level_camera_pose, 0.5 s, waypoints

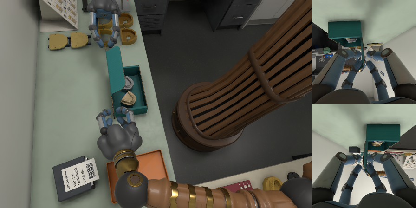R -138 608 532, 5 54 -84, 78 -55 -30, 30, tips 0 -25 179, 25 0 178, 0 25 179, -24 0 179. L -72 608 207, -26 54 80, -63 53 -57, 30, tips 0 25 179, 24 0 178, 0 -25 179, -25 0 179. Base. Camera 1624, 11 91 40, 99 -12 0
R465652383505554416578445470030t500500500i500500500m500500500r500500500 L482652302474554580437553443030t500500500i500500500m500500500r500500500 B500500500

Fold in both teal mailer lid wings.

R466655379505554416579446470030m500500499 L481654306472554579438553442030m500500499r500501500
